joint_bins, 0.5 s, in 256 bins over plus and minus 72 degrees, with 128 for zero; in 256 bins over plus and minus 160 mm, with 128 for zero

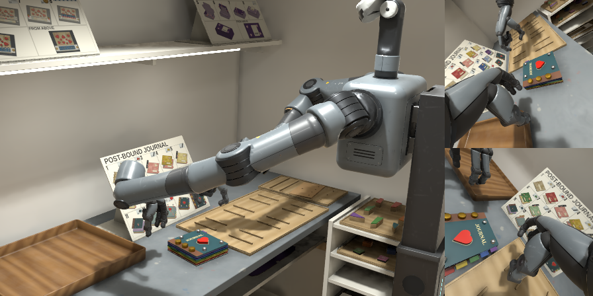R joints 77 33 -106 94 27 -46 96, 578 55 124, 4 2 -100, 94 34 4, 36, tips 17 11 112, 27 82 114, 6 44 75, -13 40 67. L joints 45 51 -53 41 -62 71 81, 606 319 123, -1 0 -100, -18 98 0, 55, tips 16 -11 124, 27 -82 125, 6 -82 124, -13 -40 67. Torso joints 778. Base. Camera -353 1505 806, 50 -82 -27, -85 -53 3

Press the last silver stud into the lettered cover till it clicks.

done
